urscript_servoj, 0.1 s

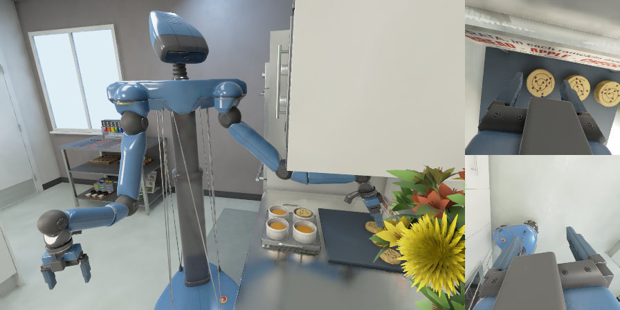R joints 29 15 102 1 -117 -29, 474 -426 45, 0 0 -100, 0 -100 0, 94. L joints 56 43 56 -2 -75 7, 469 791 67, 18 36 -91, 89 -46 0, 78. Torso joints 750. Base. Camera 1199 -26 663, -93 21 -30, 23 97 -2
servoj([0.5108, 0.2679, 1.7814, 0.0092, -2.0346, -0.5066]) # right
rq_move(0) # right
servoj([0.9829, 0.7545, 0.9789, -0.0368, -1.3126, 0.1183]) # left
rq_move(43) # left
set_torso([0.750])
set_base([0.000, 0.000, 0.0000])

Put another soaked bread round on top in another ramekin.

servoj([0.5100, 0.2679, 1.7818, 0.0088, -2.0350, -0.5060]) # right
servoj([0.9834, 0.7533, 0.9601, -0.0370, -1.2921, 0.1187]) # left
